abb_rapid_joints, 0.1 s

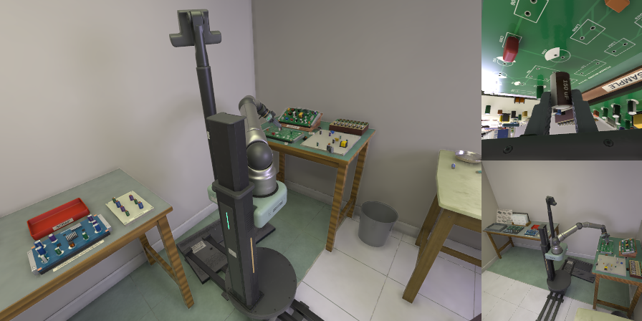R joints -49 66 -28 47 -22 72 99, 685 311 64, 42 -59 -69, 81 58 0, 23. Torso joints 465. Base. Camera -602 -510 607, 63 61 -47, 66 -75 -8
MoveAbsJ [-49.3,66.5,-28.1,47.4,-21.6,71.5,99.0], vmax, fine, tool0;
g_MoveTo 23.5;
Set_torso [464.9];
Set_base [0.0,0.0,0.0];

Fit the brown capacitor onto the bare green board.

MoveAbsJ [-49.0,69.8,-27.9,40.4,-20.2,78.0,100.8], vmax, fine, tool0;
g_MoveTo 0.0;
